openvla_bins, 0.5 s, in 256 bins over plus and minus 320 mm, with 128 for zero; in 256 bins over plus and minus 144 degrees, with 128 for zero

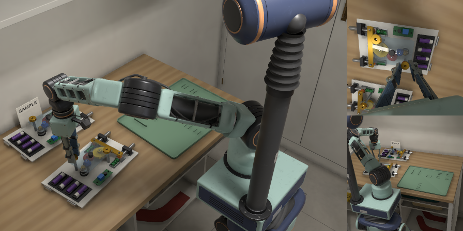R -340 131 1366, 0 77 64, -19 63 -75, 26. Base. Camera 1068, 0 -77 -64

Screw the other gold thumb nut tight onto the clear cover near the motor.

128 128 128 128 141 139 32 128 128 128
